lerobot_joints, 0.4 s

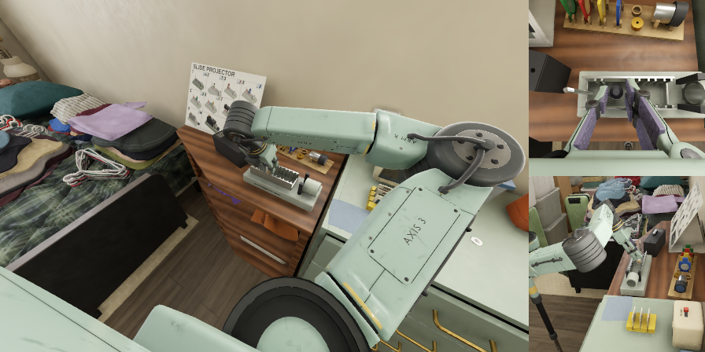R joints 37 110 -79 128 -96 92 104, 653 166 915, 49 -9 -87, -19 -98 -1, 27. Torso joints 591. Camera 231 27 1322, 65 24 -72, 34 -94 0
{"j1.pos": 36.9, "j2.pos": 110.4, "j3.pos": -79.0, "j4.pos": 128.0, "j5.pos": -96.4, "j6.pos": 92.5, "j7.pos": 103.9, "grip.pos": 23, "t1.pos": 591.3}

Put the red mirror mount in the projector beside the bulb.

{"j1.pos": 37.0, "j2.pos": 110.8, "j3.pos": -78.2, "j4.pos": 127.5, "j5.pos": -95.5, "j6.pos": 92.8, "j7.pos": 103.4, "grip.pos": 23, "t1.pos": 591.3}
